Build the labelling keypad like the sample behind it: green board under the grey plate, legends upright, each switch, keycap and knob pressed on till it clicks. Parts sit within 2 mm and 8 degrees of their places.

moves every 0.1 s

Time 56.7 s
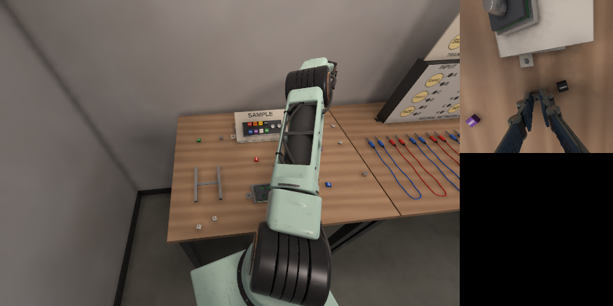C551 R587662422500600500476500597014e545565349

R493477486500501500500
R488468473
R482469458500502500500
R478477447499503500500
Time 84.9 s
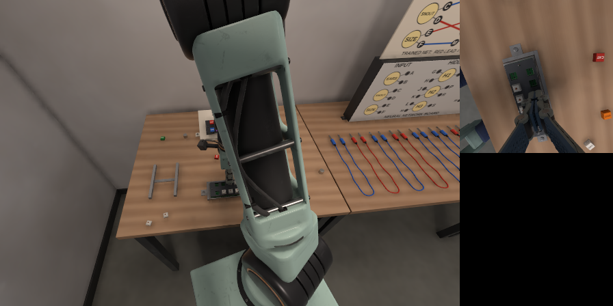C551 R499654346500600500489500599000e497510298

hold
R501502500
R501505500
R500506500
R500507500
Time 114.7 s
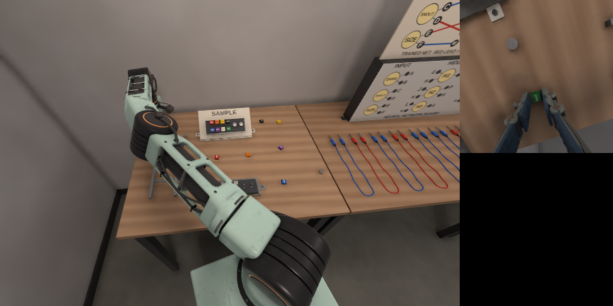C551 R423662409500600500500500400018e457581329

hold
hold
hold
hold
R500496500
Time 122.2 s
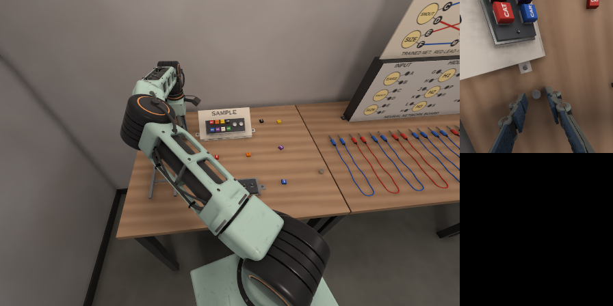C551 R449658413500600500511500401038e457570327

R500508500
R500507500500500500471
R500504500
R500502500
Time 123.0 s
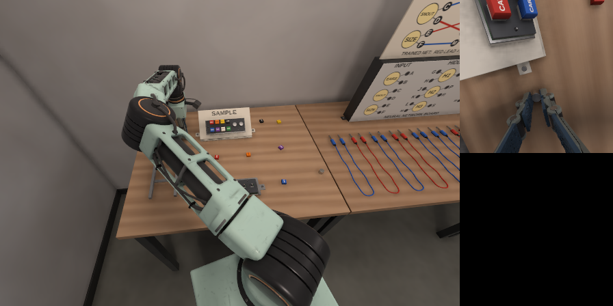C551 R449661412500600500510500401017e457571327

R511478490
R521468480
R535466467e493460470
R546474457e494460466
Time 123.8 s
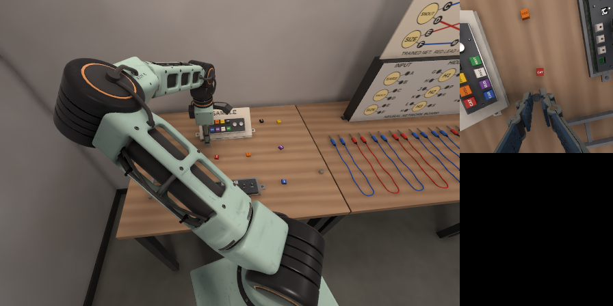C551 R481645382499600501511501401017e456542304

R554501450e511474482
R554500450e514476485
R553500450e516477489
R550501453e518479493
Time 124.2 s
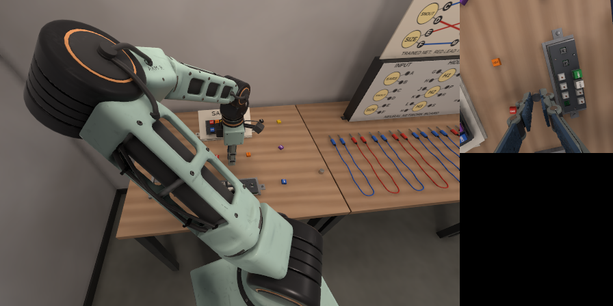C551 R504645360499600501511501401017e462530297

R543505461e516485498
R534508469e514492504
R522511480e508497508
R514513489e504502511
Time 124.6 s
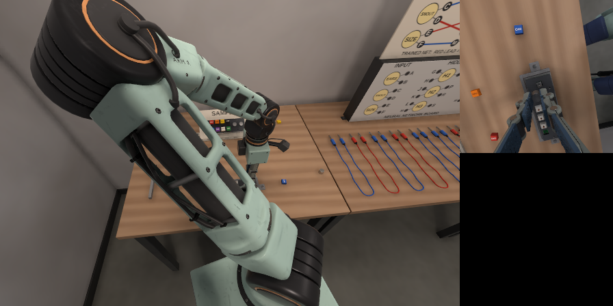C551 R519648346499600500511500401017e469524298

R506510496
R502505499
R500502500
hold
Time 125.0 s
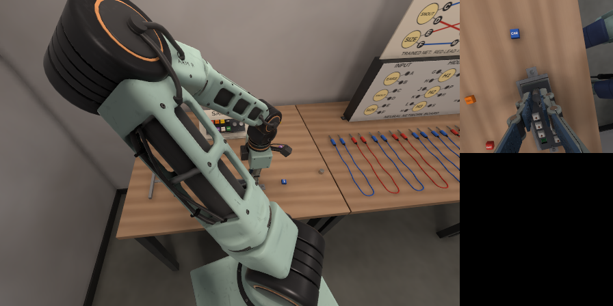C551 R520651344500600500511500401017e469525300

hold
hold
R501500499
R501501499
R501502499
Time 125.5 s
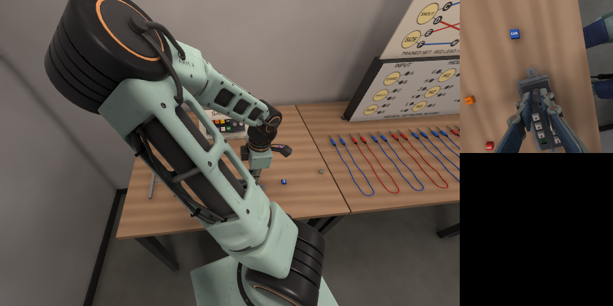C551 R521651344500600500511500401017e469525300

R501503499
R500504500
R500505500
R500506500
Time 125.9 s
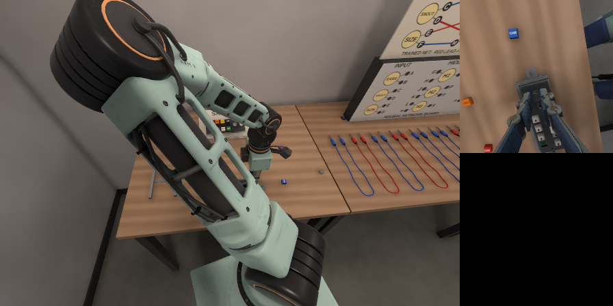C551 R521653344500600500510500401017e469526301

R500506500
R500504500
R501503500
R501503500
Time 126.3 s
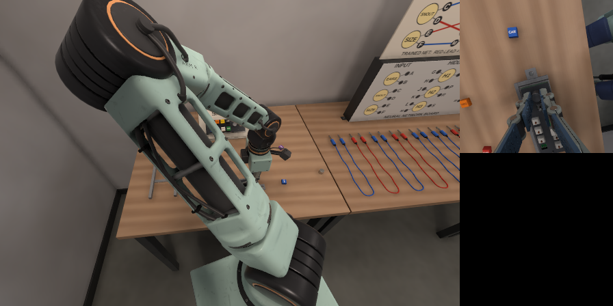C551 R521655344500600500510500401017e470526303

R500500500
hold
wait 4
R500502500
R500504500
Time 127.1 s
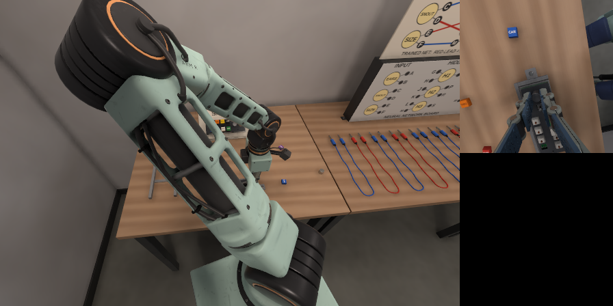C551 R521655344500600500510500401017e469526303

R500506500
R500507500
R500507500
hold
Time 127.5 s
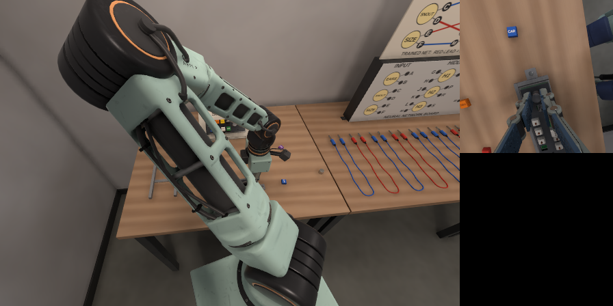C551 R521656344500600500510500401017e470527304

R500503500
R500501500500500500510
R500500500500500500506
R501499500
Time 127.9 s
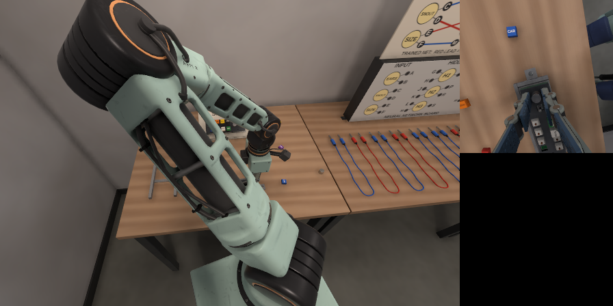C551 R521656344500600500510500401023e470527303

hold
hold
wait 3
R500495500
R501490501
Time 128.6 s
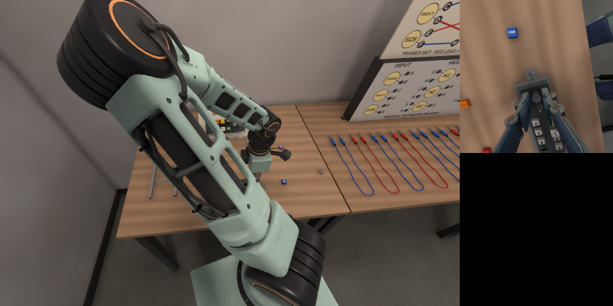C551 R521654344500600500510500401023e470526302

R507487502
R516486504500500500515
R533491509
R550497513e525505538
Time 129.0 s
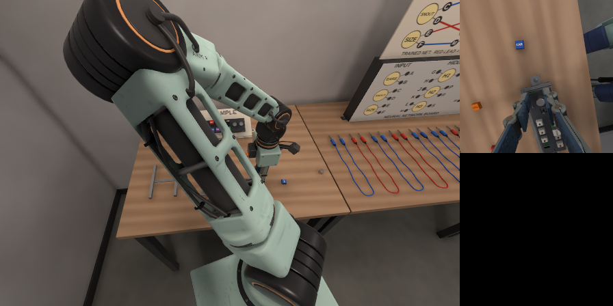C551 R529649346500600500510500401032e475524305

R562500516e532510547
R567500518e540511547
R567500518e543513543
R569500518e546516539
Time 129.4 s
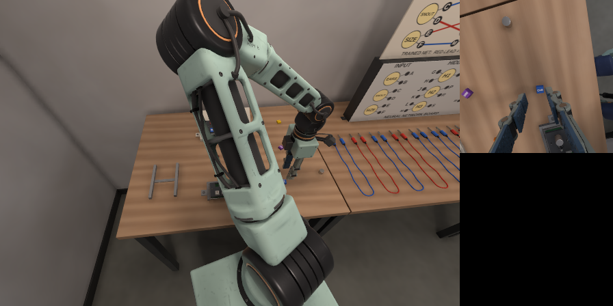C551 R558649353499600499510500401038e492529325

R566500516e545517533
R563501515e544518529
R551506513e538517523
R540511511e531516517
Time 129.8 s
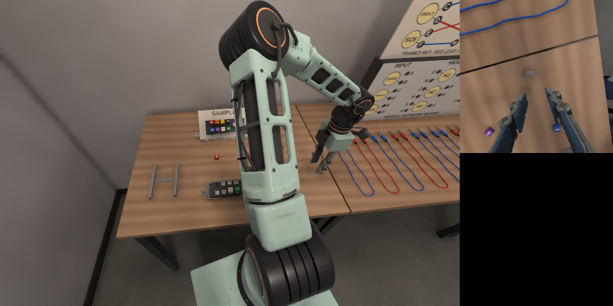C551 R584651359499600499510499401038e511537338

R526513508e521514512
R514513504e511510508
R505509502
R501504501
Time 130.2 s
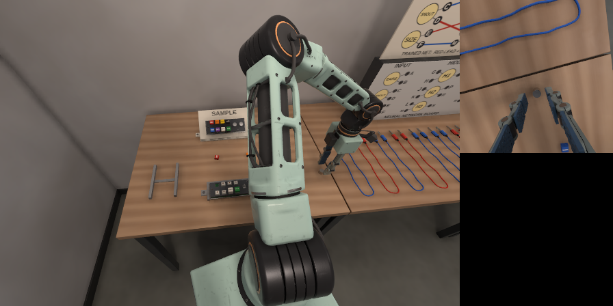C551 R592656361499600499510499401038e519542342

R499502500
hold
hold
hold
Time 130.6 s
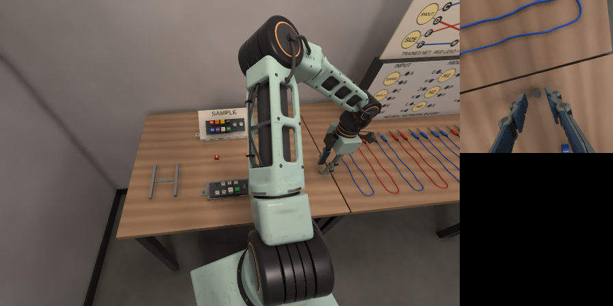C551 R592656361500600500510500401038e518542342

R500502499
R500505498
R500508499
R500509500
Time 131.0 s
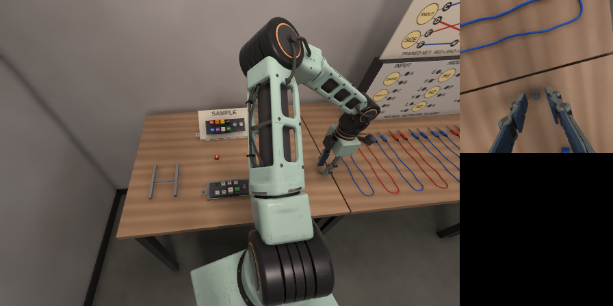C551 R592659361500600500510500401038e519543343

R500508500
R500506500500500500471
R500503500
R500502500
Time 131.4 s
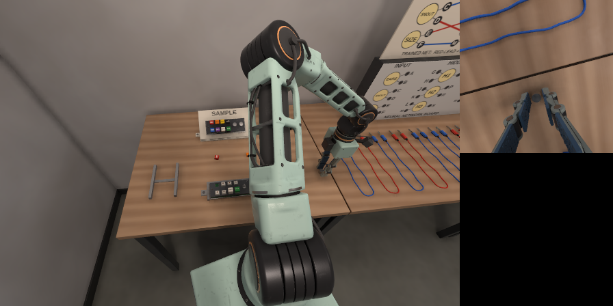C551 R592661361500600500510500401019e520544343

hold
hold
R499497499
R497491499
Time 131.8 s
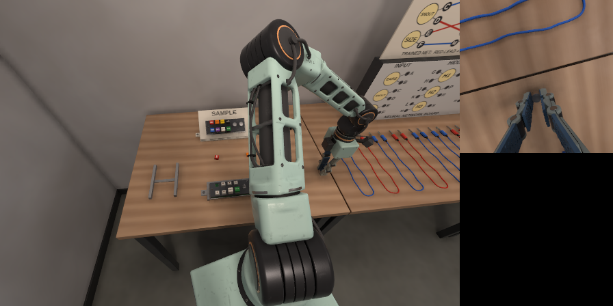C551 R592660360500600500510500401016e519544343

R487478497
R473469493e471477481
R454468489e457473473
R440475486e450472465
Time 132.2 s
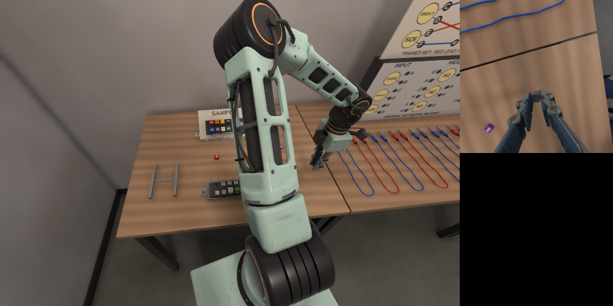C551 R577648357500600501510501401016e507534335

R433486484e449477462
R430495483e451483460
R430500483e454487458
R430501483e457490455
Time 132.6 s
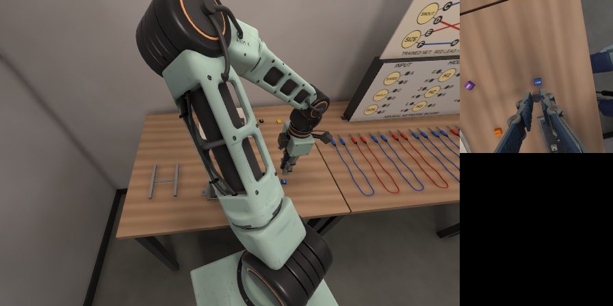C551 R546645350501600501510501401016e485525317

R432500484e460493453
R435501484e465497454
R446504487e473500462
R459507490
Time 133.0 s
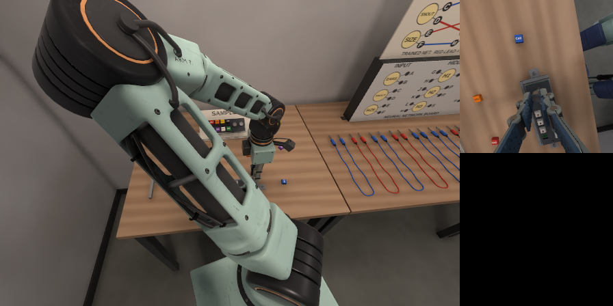C551 R520646345501600500510500401016e469524297

R473511494
R485513497
R494510499
R498505500
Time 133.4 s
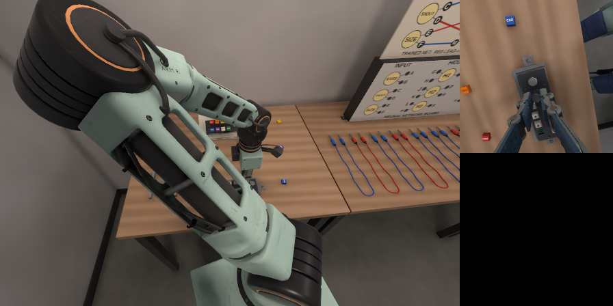C551 R514651343500600500510500401016e466525294

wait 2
R500500500
R500501500
R500502500
R500503500
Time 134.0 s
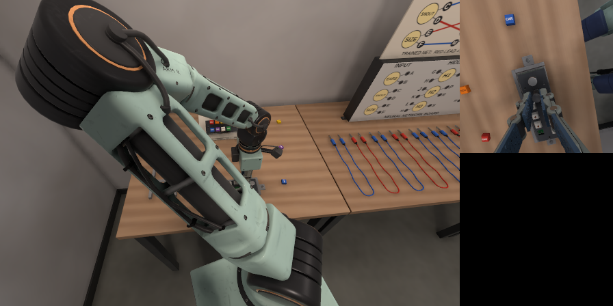C551 R514651343500600500510500401016e466526295

R500504500
R500504500
R500505500
R501506500
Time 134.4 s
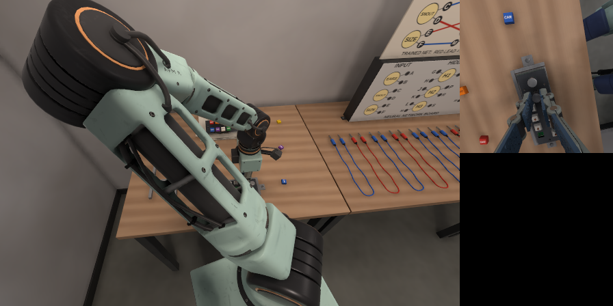C551 R514654343500600500510500401016e466526296

R500505500
R500503500
R500502500
R500502500
R500503500
R500500500
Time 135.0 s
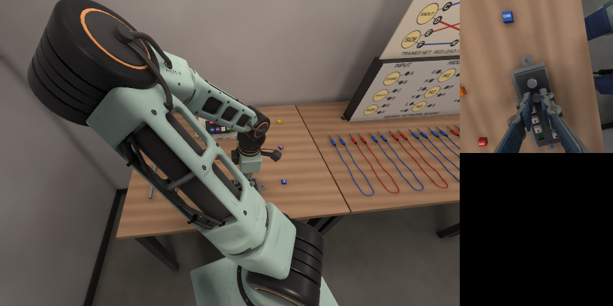C551 R514655343500600500510500401016e466527298

hold
hold
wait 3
R500502500
R500505500
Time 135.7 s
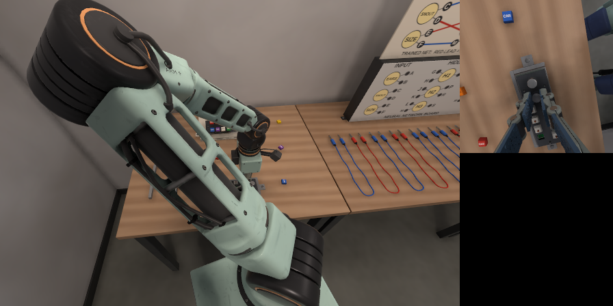C551 R514655343500600500510500401016e466527298

R500507500
R500508500
hold
hold
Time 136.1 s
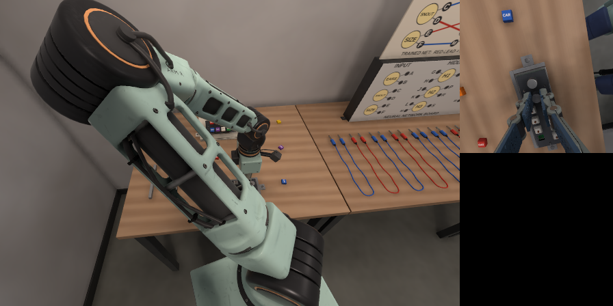C551 R513655344500600500510500401016e466527299

R500504500
R500502500500499499510
R500501500500500499506
R500500500500500500500
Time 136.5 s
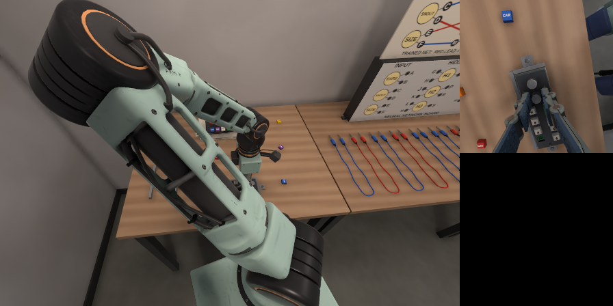C551 R514656343500600500510500401022e466527298

hold
hold
hold
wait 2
R500493500
